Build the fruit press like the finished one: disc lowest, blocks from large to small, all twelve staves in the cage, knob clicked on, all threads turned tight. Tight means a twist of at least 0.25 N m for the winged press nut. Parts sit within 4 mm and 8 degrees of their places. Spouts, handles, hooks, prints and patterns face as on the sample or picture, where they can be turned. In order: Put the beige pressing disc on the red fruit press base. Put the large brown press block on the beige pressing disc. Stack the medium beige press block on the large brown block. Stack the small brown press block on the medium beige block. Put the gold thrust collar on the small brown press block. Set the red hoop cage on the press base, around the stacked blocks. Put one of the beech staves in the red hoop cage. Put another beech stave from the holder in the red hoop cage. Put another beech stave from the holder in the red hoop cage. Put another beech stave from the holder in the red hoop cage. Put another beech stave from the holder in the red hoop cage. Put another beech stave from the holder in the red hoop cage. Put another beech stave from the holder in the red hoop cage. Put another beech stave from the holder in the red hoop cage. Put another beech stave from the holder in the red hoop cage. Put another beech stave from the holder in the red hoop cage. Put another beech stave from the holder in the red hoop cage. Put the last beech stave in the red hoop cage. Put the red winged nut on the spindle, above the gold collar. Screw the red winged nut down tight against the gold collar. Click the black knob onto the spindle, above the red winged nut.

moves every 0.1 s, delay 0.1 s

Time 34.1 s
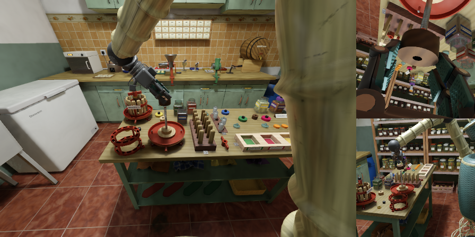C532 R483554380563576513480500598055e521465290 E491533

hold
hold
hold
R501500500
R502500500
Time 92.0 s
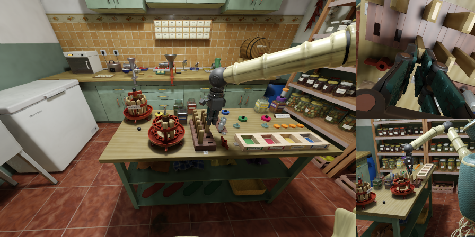C532 R544592383500600500497500600009e626495304 E491533

R499481500
R499466500500499500500e501494491
R499457500500497500500e502494489
R499457500500492500500e502495490
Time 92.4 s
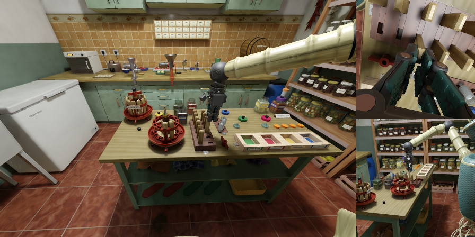C532 R544584383500600501496499600009e626493301 E491533

R498461499500486500500e502497494
R493463499500483499500e500497497
R488466498500482499500
R480471497499481500500
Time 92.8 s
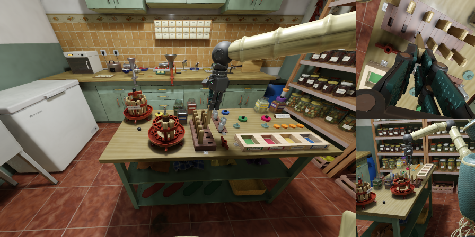C532 R543567383500600501478499598009e626492298 E491533

R472477495499481500500
R467487495500482500500e484495512
R464494494500483500500e484498514
R463499494500482500500e482498515
